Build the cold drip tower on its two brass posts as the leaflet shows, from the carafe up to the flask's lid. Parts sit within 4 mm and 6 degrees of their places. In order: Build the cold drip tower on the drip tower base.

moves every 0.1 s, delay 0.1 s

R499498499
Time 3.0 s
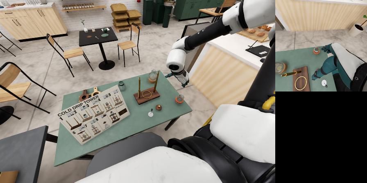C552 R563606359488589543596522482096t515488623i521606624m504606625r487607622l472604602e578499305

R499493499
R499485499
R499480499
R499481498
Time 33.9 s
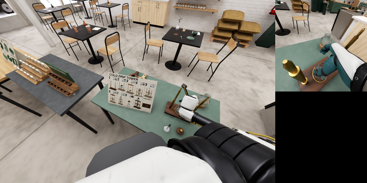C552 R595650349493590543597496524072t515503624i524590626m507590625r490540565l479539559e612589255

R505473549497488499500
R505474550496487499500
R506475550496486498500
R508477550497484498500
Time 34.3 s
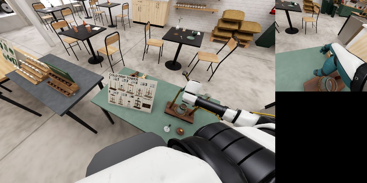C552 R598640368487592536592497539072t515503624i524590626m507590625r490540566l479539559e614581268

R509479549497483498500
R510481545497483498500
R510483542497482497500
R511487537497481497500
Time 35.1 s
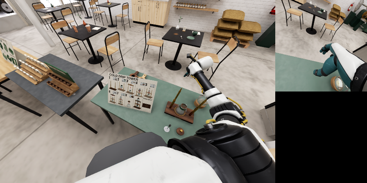C552 R607628400480596519563498578072t515503624i524590626m507590625r490540566l479539559e597593291

R509500508499487498500
R507500504499490498500
R505499501500493498500
R501499500500496499500
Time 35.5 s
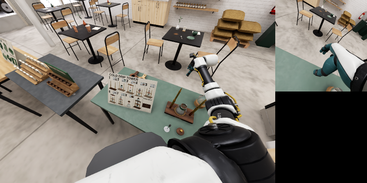C552 R611628405480597512546498589072t515503624i524590626m507590625r490540566l479539559e593591297

hold
hold
hold
hold
hold
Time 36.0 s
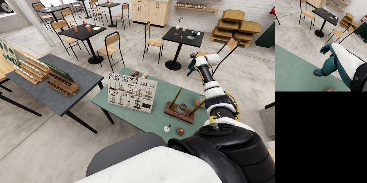C552 R612628405480597512543498590072t515503624i524590626m507590625r490540566l479539559e593591298

R500498497
hold
hold
R499497498
hold
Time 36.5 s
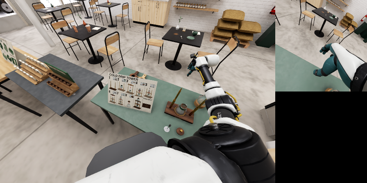C552 R612628405480597512543498590072t515503624i524590626m507590625r490540566l479539559e593591298

hold
B502501502
B509505510
B519512523
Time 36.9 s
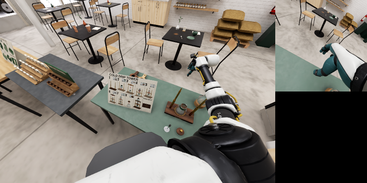C552 R612628405480597512543498590072t515503624i524590626m507590625r490540566l479539559e593590298

R496499502 B529519535
B537524544
B540526548
B539526548
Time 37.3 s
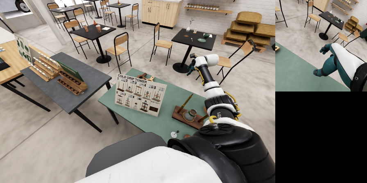C552 R611628406480597512543498590072t515503624i524590626m507590625r490540566l479539559e587591303

B535523543
B526517532
B516510520
B508504509
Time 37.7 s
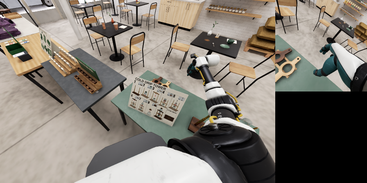C552 R613628404480597511543498590072t515503624i524590626m507590625r490540566l479539559e595590296

B510503511
B519506521
B530510532
B537512539
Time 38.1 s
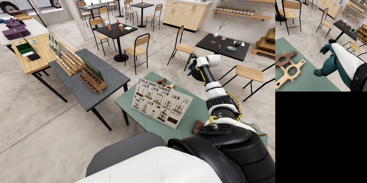C551 R612628405479597512543498590072t515503624i524590626m507590625r490540566l479539559e591590300

B540513541
B537512539
B530509531
B520506522
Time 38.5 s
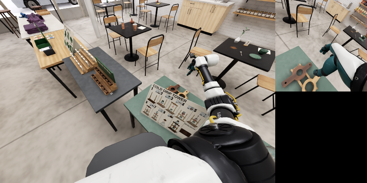C552 R612629404480597511543499590072t515503624i524590626m507590625r490540566l479539559e594591296

hold
hold
hold
hold
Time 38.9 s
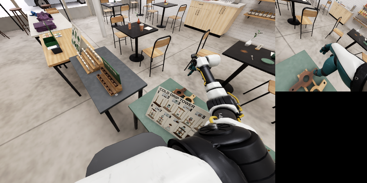C552 R613628404480597511543498590072t515503624i524590626m507590625r490540566l479539559e595590296

hold
hold
R498498500500500499500
hold
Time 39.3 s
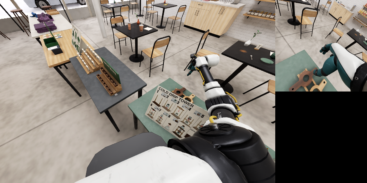C552 R612628405480597512543498590072t515503624i524590626m507590625r490540566l479539559e593590298

hold
R503506494500496499500t500493500i500508500m500508500
R506515491499492498500t500485499i500516499m500516500
R509526486498487496500
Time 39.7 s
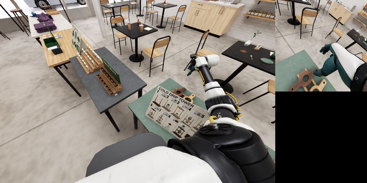C552 R612629404481597511542498591075t515502625i524592626m507592625r490540566l479539559e593591297

R510531482498484495500i500507499
R510535478498482495500
R509535475499481495500
R508533472499481495500
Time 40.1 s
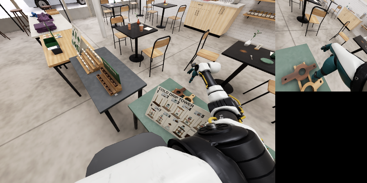C552 R617642398485599505522499598096t515488623i524606624m507606625r490540566l479539559e596591294

R508531470500482495500
R508529468500482495500
R507527466500482495500
R505525465500481495500
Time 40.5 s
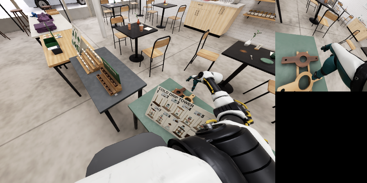C552 R620656387491600501496499600096t515488623i524605624m507606625r490540566l479539559e600591288

R503526464500481496500
R501526467500484496500
R499527472501487496500
R498524481501491497500
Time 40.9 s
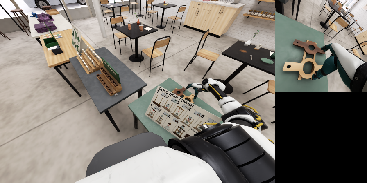C552 R623667373497600500471500596096t515488623i524605624m507606625r490540566l479539559e605590281

R498520489500495499500
R497511496
hold
hold
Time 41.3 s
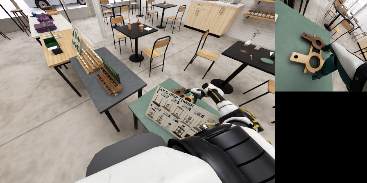C552 R623676368500600500463500593096t515488623i524605624m507606625r490540566l479539559e603593281

hold
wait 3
R498497500
hold
hold
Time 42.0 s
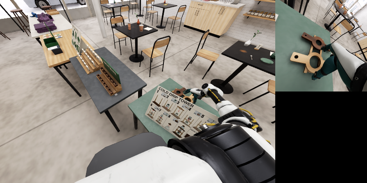C552 R622676368500600500463500593096t515488623i524605624m507606625r490540566l479539559e603593281

hold
R499509499
R499520499
R497524499
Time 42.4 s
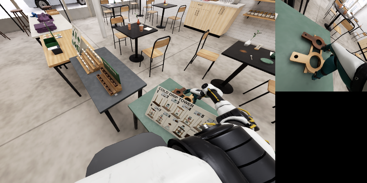C552 R623679368500600500463500593096t515488623i524605624m507606625r490540566l479539559e602594282

R497519499500499499500
R497510499
R497503498
hold
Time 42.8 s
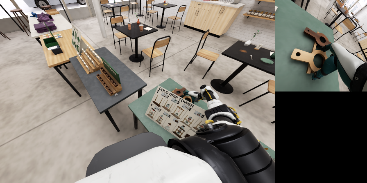C552 R622686368500600500462500593096t515488623i524605624m507606625r490540566l479539559e594598289

hold
hold
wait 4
Rt500509501i500495501m500494500
Ri500495501
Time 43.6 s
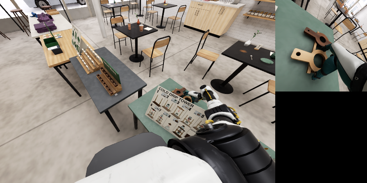C552 R622686368500600500462500593096t515488623i524605624m507607625r490540566l479539559e594598290

Rt500508501i500495500
Rt500501501i500504499m500494501
Rt500501501m500494501
hold
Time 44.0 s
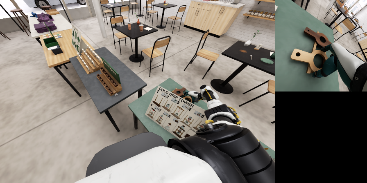C552 R622686368500600500462500593091t515495624i523599626m507602625r490540566l479539559e594598290

Rt500499500m500495500
Rt500499500m500495500
Rm500495500
Rm500495500
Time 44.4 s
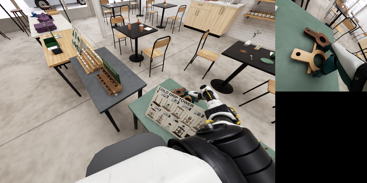C552 R622686368500600500462500593092t515494625i523603625m507598625r490540566l479539559e594598290

Rm500499500
Rt500514502i500494502m500494500r500500499l500501499
Rt501529502i499487503m500487500r500500497l500500498
Rt501539500i499482503m499481499l501500497
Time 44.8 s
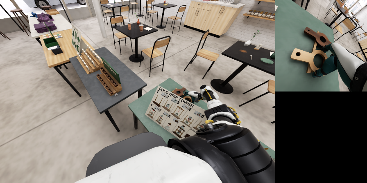C552 R622686368500600500462500593087t515496625i523600626m506596625r490540565l479539559e594598290

R498490498m499480499r500500497l501500497
R498479499t501536499i499485502m500478498r500500497
R495467504500501500500i500486502r500500497l500500498
R488458513501503500500m500479498r500500497l500500498
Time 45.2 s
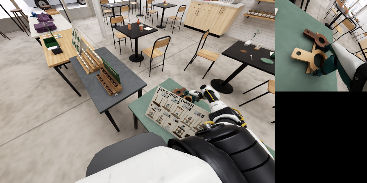C552 R622682368500600500463500593083t516498625i523597627m506596625r490540561l479539555e597597285

R482454521500504500500t500536499r500500497l500501498
R479454526500505500500
R479455528500505500500r500501498l500501498
R478455528500506500500
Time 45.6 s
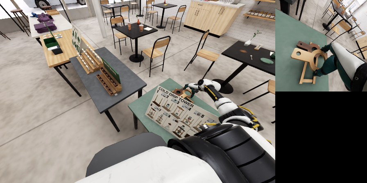C552 R616665377500600500468500595083t515498625i524597627m507596625r491540558l479540553e603592281

R479455527500506500500
R478456527500507500500r499501499l500501499
R478456526500507500500
R477456525500508500500
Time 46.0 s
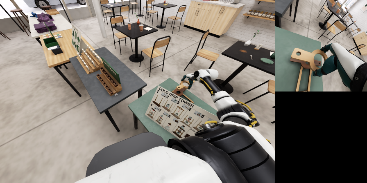C552 R608648389500600500477500597083t515498625i524597627m507596625r490541557l478541552e602591286

R478456525501508500500r500501499
R477456525501509500500
R477455524500510500500
R476455522500511500500
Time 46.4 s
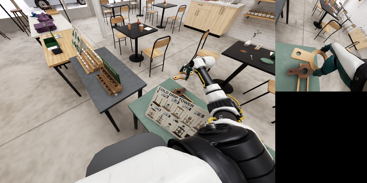C552 R599631399500600500488500599083t515498625i524597627m507596625r490542556l478541551e595592294

R476455521500511500500
R476454519500512499500
R477455517500513499500
R479459513500514500500
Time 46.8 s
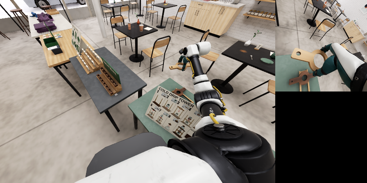C552 R590613408500600500505500600083t515498625i524597627m507596625r490542556l478541551e583592307

R483467509500512500500
R487474505500510500500
R492483502500506499500
R496491499
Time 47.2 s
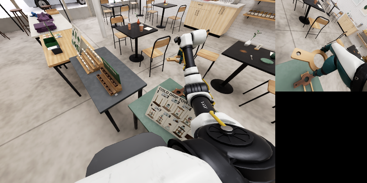C552 R584602412500600500520500598083t515498625i524597627m507596625r490542556l478541551e571588316

hold
hold
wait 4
R500498499
hold
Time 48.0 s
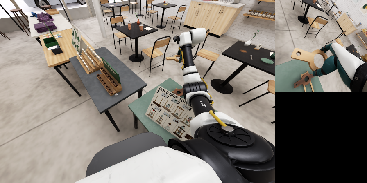C552 R583600412501600500522500598083t515498625i524597627m507596625r490542556l478541551e570588317

hold
hold
B498500497
B491501489
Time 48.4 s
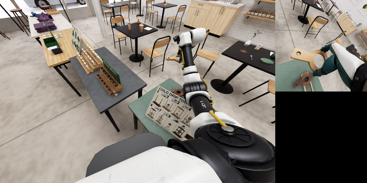C552 R584600412501600500521500598083t515498625i524597627m507596625r490542556l478541551e569588317

B481503477
B471505464
B462506451
B454508442
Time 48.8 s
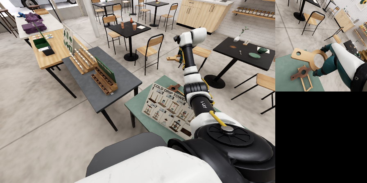C552 R584600410501600500522500598083t515498625i524597627m507596625r490542556l478541551e569588317

B446509433
B441511426
B439512422
B436513418
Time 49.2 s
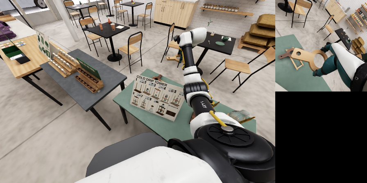C552 R583600411501600500522500598083t515498625i524597627m507596625r490542556l478541551e566588321

B436512419
B438512422
B441511426
R498499500500501500500 B447510432
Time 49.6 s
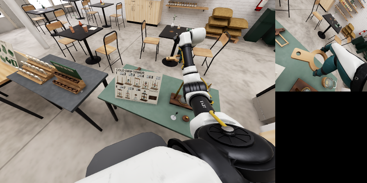C552 R583600412500600500521500598083t515498625i524597627m507596625r490542556l478541551e569588317

B453509440
B460507449
B469505461
B479503474
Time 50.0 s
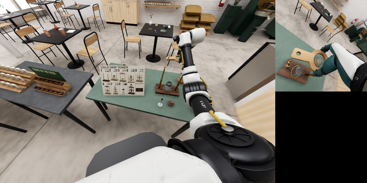C552 R583600412500600500522500597083t515498625i524597627m507596625r490542556l478541551e567588321

B490502487
hold
hold
hold
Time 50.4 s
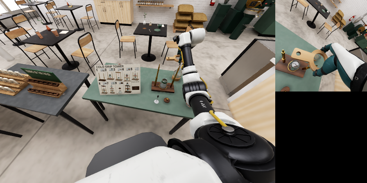C552 R583600413500600500522500597083t515498625i524597627m507596625r490542556l478541551e569588318

hold
hold
hold
hold
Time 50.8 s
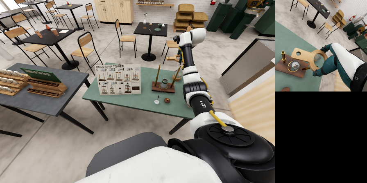C552 R584600412500600500522500597083t515498625i524597627m507596625r490542556l478541551e570588317

hold
R488504500500504500500
R477509500500508499500
R467514499500511499500
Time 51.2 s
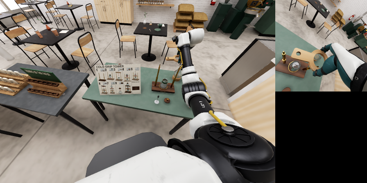C552 R581602412500600500526500597083t515498625i524597627m507596625r490542556l478541551e568588317

R466515499500512499500
R475518498500508499500
R488518498500504499500
R498511498
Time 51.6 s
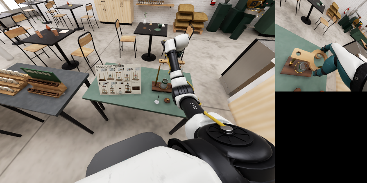C552 R571609412502600500538500593083t515498625i524597627m507596625r490542556l478541551e558594317

hold
R499498499
hold
hold
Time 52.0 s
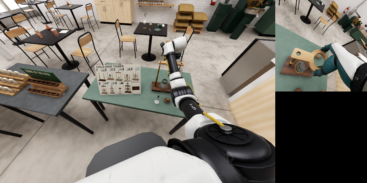C552 R570612412502600500539500592083t515498625i524597627m507596625r490542556l478541551e557595316

hold
R500503498
R500509498
R500515498
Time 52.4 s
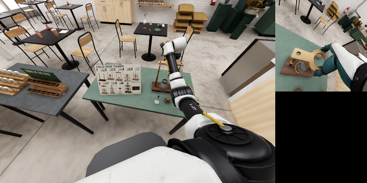C552 R570613412502600500539500592083t515498625i524597627m507596625r490542556l478541551e557596316

R499515498501500501500
R499513498
R499509498
R499504498
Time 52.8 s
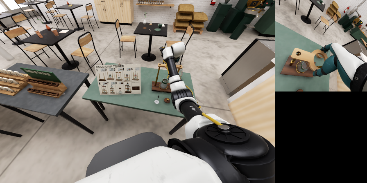C552 R570619412501600500539499592083t515498625i524597627m507596625r490542556l478541551e557598314

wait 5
R500497498
hold
hold
hold
